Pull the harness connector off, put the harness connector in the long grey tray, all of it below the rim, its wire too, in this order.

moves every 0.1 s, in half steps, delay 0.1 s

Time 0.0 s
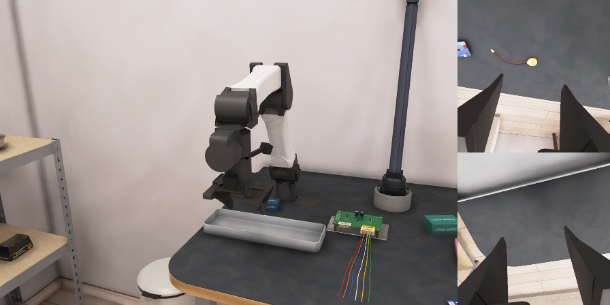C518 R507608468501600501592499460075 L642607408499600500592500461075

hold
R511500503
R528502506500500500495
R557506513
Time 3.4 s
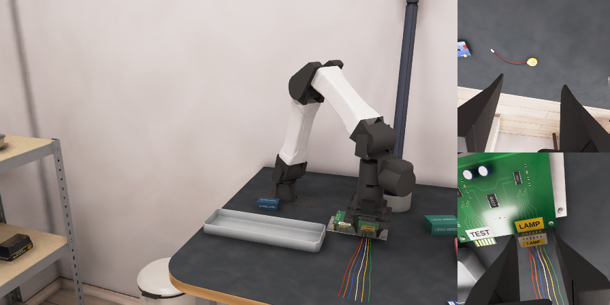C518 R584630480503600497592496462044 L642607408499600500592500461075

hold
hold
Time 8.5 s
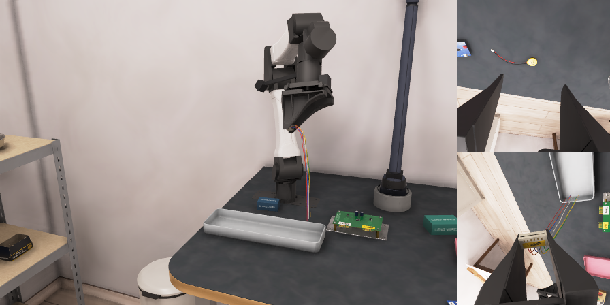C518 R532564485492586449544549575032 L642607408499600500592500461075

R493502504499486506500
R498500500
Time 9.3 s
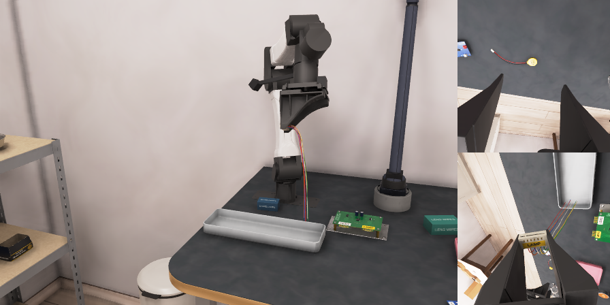C518 R531565486492585449535551579032 L642607408499600500592500461075

hold
hold
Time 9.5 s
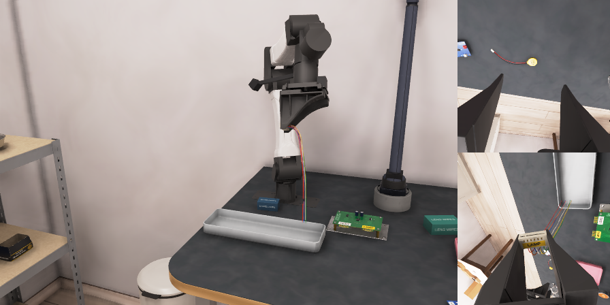C518 R531565486492585449535551579032 L642607408499600500592500461075

hold
hold
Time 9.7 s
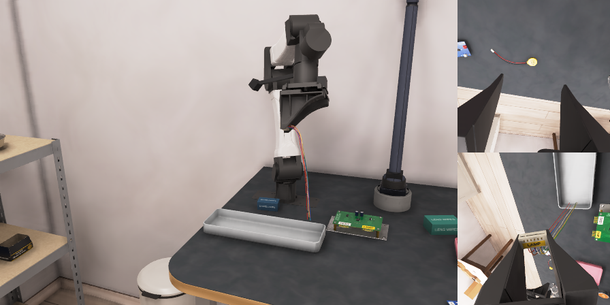C518 R531565486492585449535551579032 L642607408499600500592500461075

hold
hold
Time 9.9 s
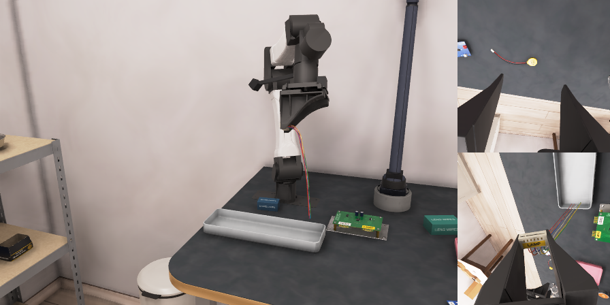C518 R531565486492585449535551579032 L642607408499600500592500461075

hold
hold
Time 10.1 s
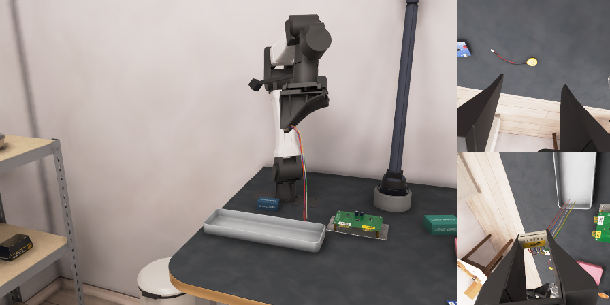C518 R531565486492585449535551579032 L642607408499600500592500461075

hold
R499518502504500499500
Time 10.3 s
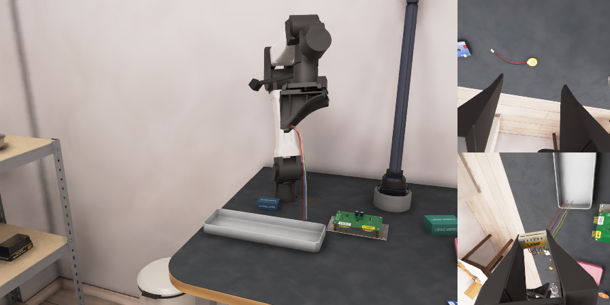C518 R531565486492585449535551579032 L642607408499600500592500461075

R495538505508500498500
R483560508514498497500
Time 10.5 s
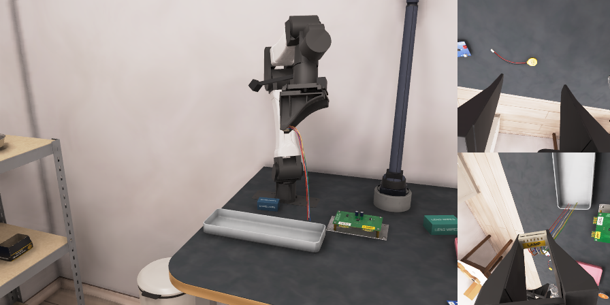C518 R531566486492586450536549579032 L642607408499600500592500461075

R465572510519498495500
R441572518524500496500
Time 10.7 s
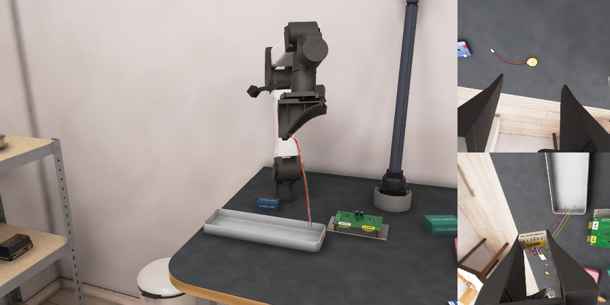C518 R529571487493589454536545582032 L642607408499600500592500461075

R420566526526500496500
R407566531528500495500
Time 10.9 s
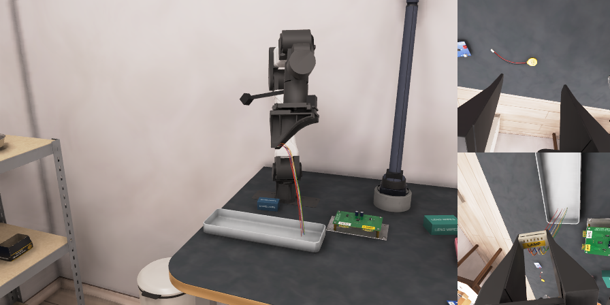C518 R524577489494592461536539585032 L642607408499600500592500461075

R403572534530500495500
R408584537534500494500
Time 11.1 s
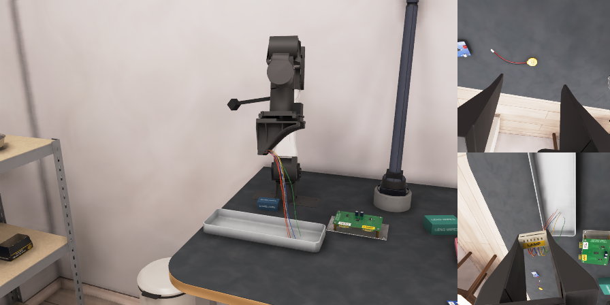C518 R515582491494594467536532587032 L642607408499600500592500461075

R414590537533500492500
R419598532531500492500
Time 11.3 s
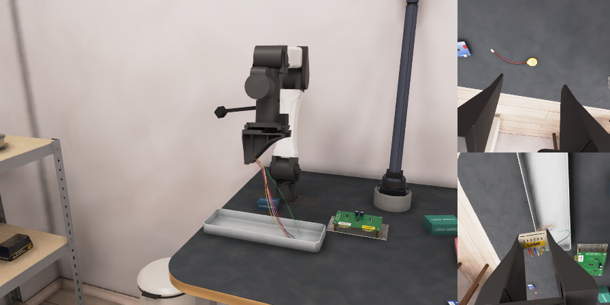C518 R507589494495597477537523590032 L642607408499600500592500461075

R427602528529500493500
R440608525527500493500
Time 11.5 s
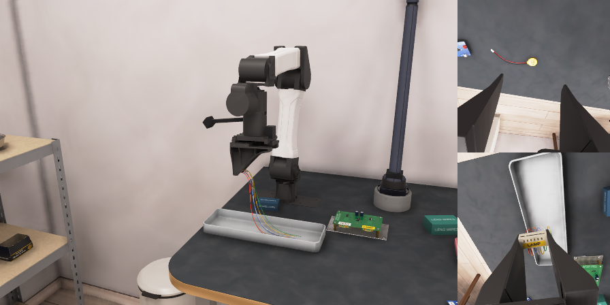C518 R500597497497599485537515592032 L642607408499600500592500461075

R450612522523500494500
R461614518518500498500
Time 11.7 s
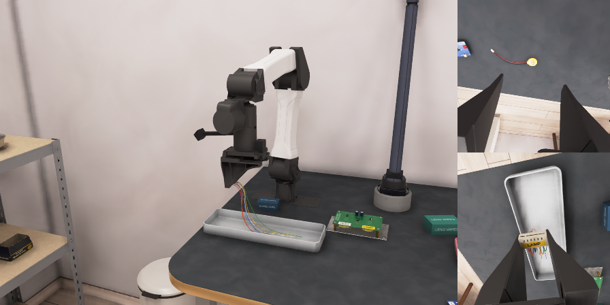C518 R495606498499600493537507593032 L642607408499600500592500461075

R472608511514500499500
R482590509
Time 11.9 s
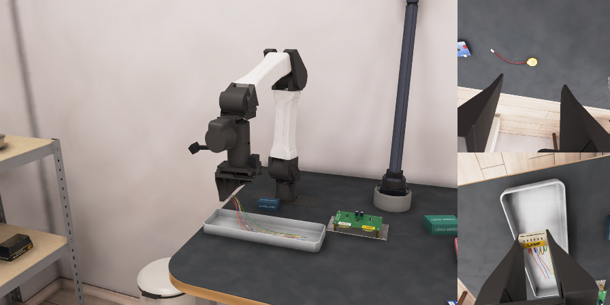C518 R492615499499600497537503593032 L642607408499600500592500461075

R489568507
R494542508
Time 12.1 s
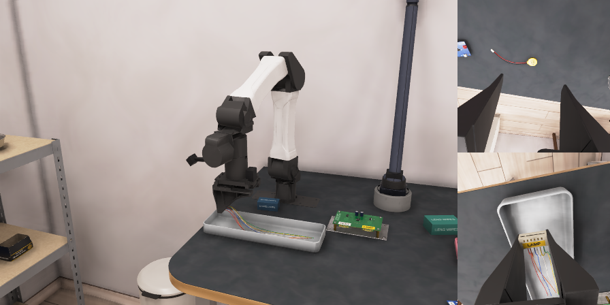C518 R490622499500600499537501593032 L642607408499600500592500461075

hold
hold
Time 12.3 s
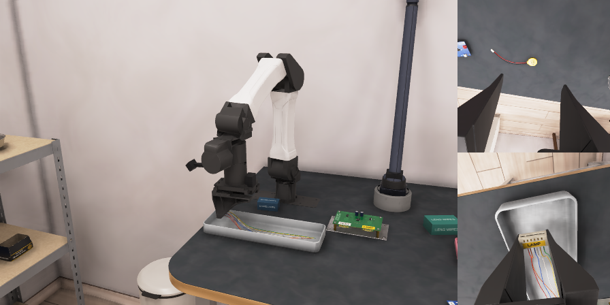C518 R490625499500600499537501593032 L642607408499600500592500461075

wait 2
R494526508
R490542509
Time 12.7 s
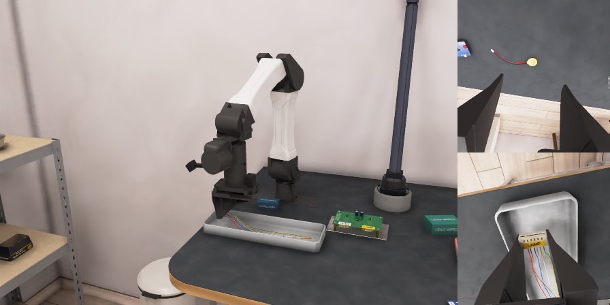C518 R490625499500600499537501593032 L642607408499600500592500461075

R488550511
R488546509502500500500
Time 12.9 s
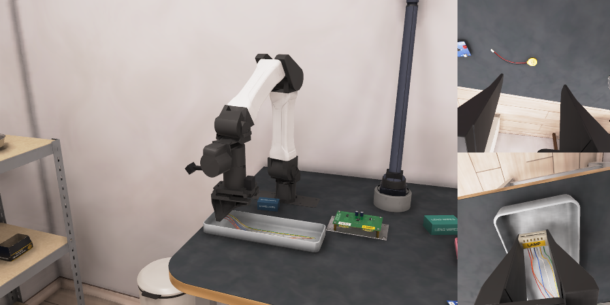C518 R489628500500600499537501593032 L642607408499600500592500461075

R490532509
hold
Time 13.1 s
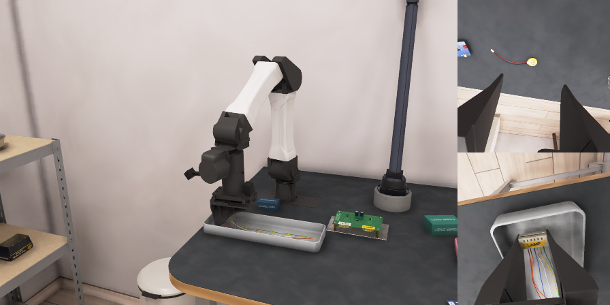C518 R488632500500600499537501593032 L642607408499600500592500461075

hold
hold
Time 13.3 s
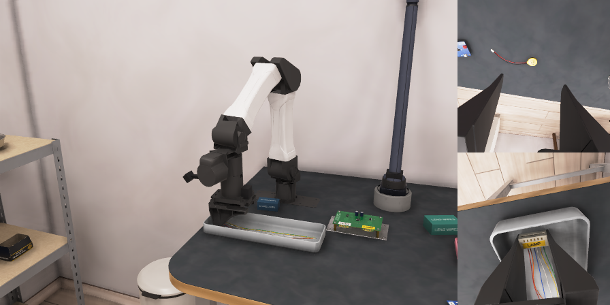C518 R488633500500600499537501593032 L642607408499600500592500461075

R501508506502500500515
hold
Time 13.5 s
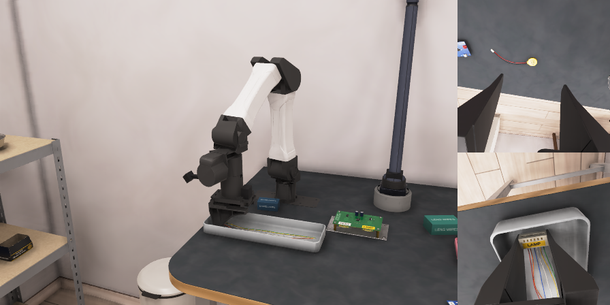C518 R488633500500600499537501593032 L642607408499600500592500461075

hold
hold
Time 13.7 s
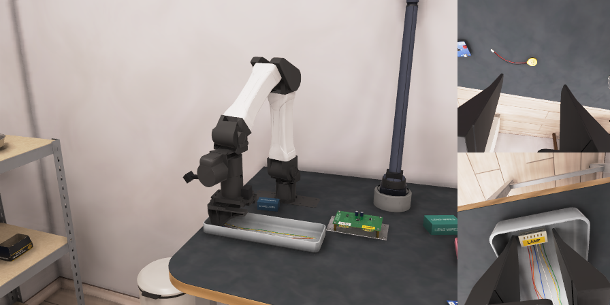C518 R488633500500600499537501593047 L642607408499600500592500461075

R499504504
R501492504
R501474504502500500503
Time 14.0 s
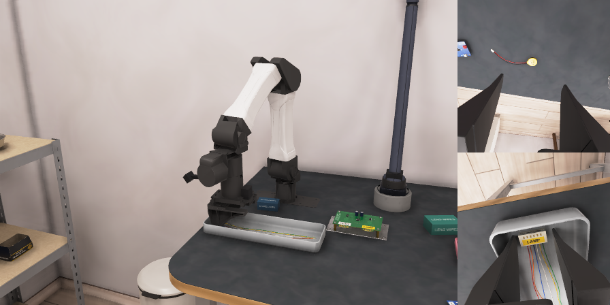C518 R488633501500600499537501593047 L642607408499600500592500461075

R501446504
R500418498499500502504
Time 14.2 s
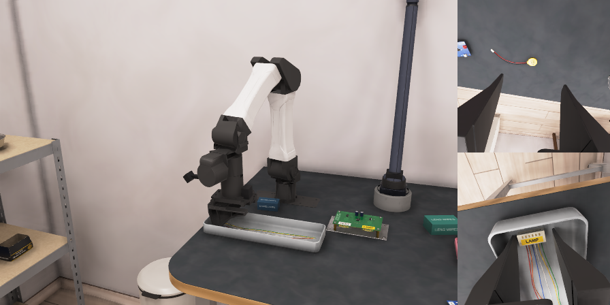C518 R488633501501600500537499593048 L642607408499600500592500461075

R499404496
R500402500
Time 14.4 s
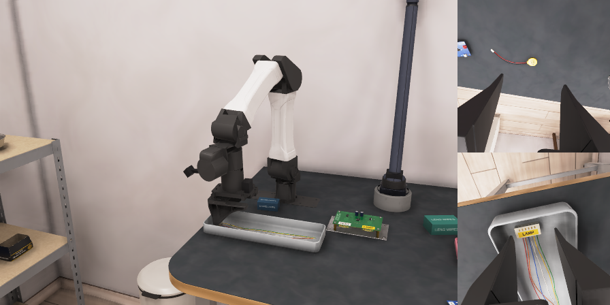C518 R489627501501600501537499593052 L642607408499600500592500461075

R502420501
R502440501
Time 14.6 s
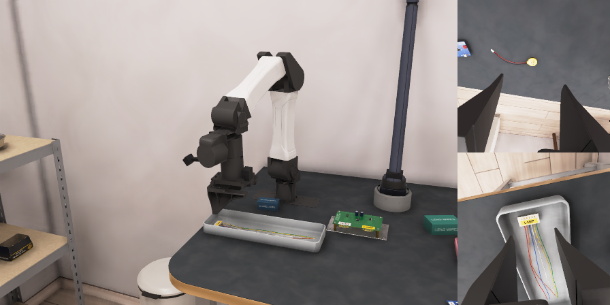C518 R489619501501600500537499593052 L642607408499600500592500461075

R502464500
R500478498
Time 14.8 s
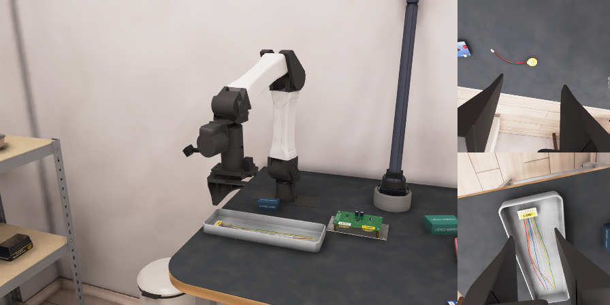C518 R489614502501600500537499593052 L642607408499600500592500461075

hold
hold
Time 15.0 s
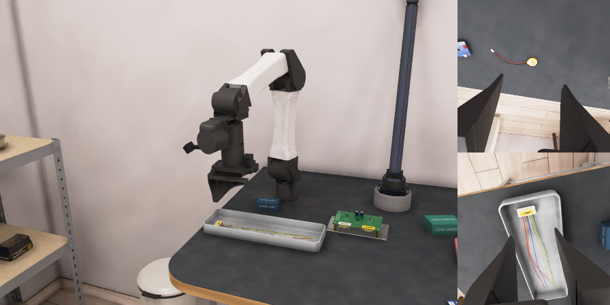C518 R490613502501600501537499593052 L642607408499600500592500461075

hold
hold
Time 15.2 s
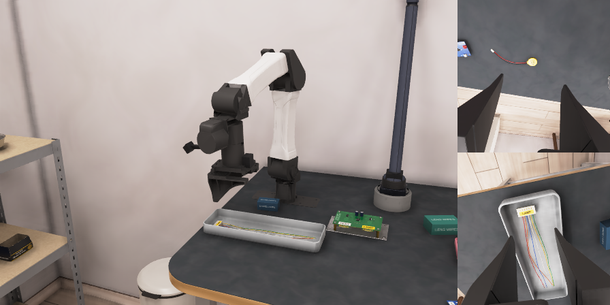C518 R490613502501600501537499593052 L642607408499600500592500461075

hold
hold
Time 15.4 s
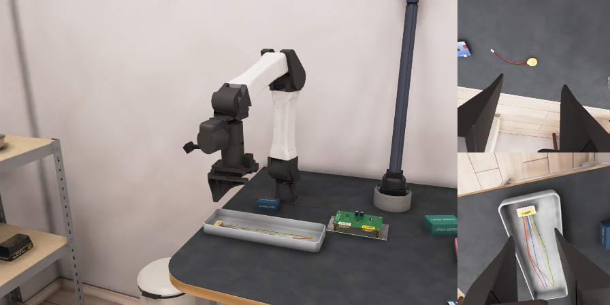C518 R490613502501600501537499593052 L642607408499600500592500461075

hold
hold
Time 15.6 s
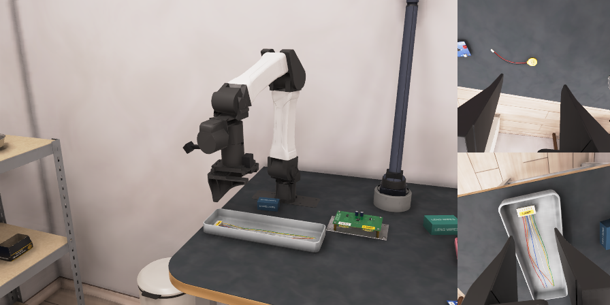C518 R490613502501600501537499593052 L642607408499600500592500461075

hold
hold
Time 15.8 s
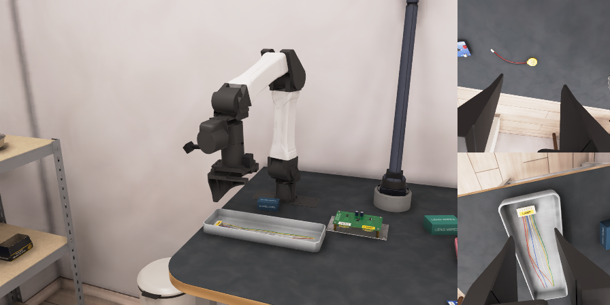C518 R490613502501600501537499593052 L642607408499600500592500461075

done
